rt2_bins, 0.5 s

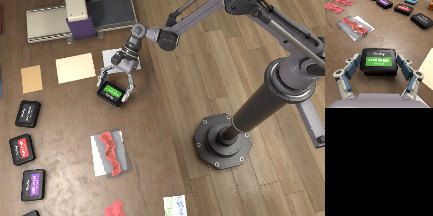R 597 -122 43, 57 58 -57, 71 -70 -1, 95. Camera 544 282 879, -12 -34 -93, -97 23 4

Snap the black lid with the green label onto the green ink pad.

0 127 122 115 126 128 128 51
